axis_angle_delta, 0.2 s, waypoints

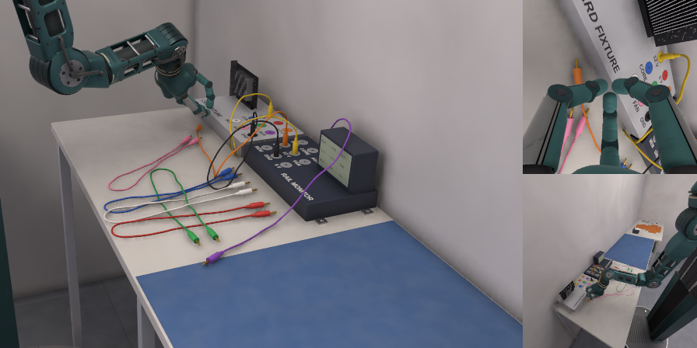R 548 -10 68, 64 -20 -74, 10 -93 34, 7, tips 0 -12 152, 10 6 152, -10 6 152. Base. Camera -589 -1072 677, 71 54 -45, 63 -77 6

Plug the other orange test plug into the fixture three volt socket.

position: -0.1 0.0 0.2; rotation: -0.04 -0.12 0.99 0.2; gripper: 0.1; thumb: 0.0 0.3 -0.1; index: -0.2 -0.1 0.0; middle: 0.3 -0.2 -0.2
base: 0.0 0.0 0.0
